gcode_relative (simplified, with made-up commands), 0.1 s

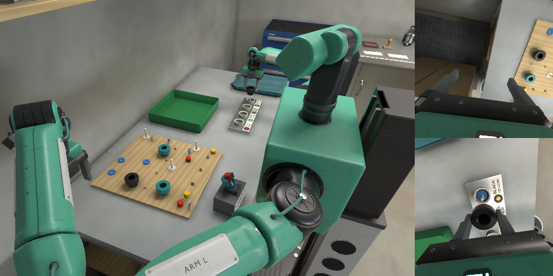R 347 -720 120, -1 1 -100, -100 5 1, 53. L 570 339 278, 1 0 -100, 0 -100 0, 110. Camera 118 619 767, 27 -75 -60, -94 -35 2

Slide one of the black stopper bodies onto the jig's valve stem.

T1 G91 G1 X-0.8 Y-6.8 Z0.1 A0.0 B0.0 C0.0 S43.8
